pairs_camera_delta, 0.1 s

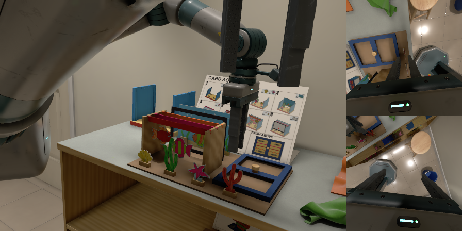R 111 -63 403, -5 97 26, 34 26 -90, 128. L 164 77 765, -4 96 27, -56 20 -80, 26. Base. Camera 423, 5 -96 -26

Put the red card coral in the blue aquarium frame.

R: position x=+0 y=+0 z=+0 rotation rx=-0.1 ry=+0.0 rz=-0.1 | L: position x=-2 y=+23 z=+7 rotation rx=-0.1 ry=+0.1 rz=-0.2 | base forward=+0 left=+0 turn_left=+0.0
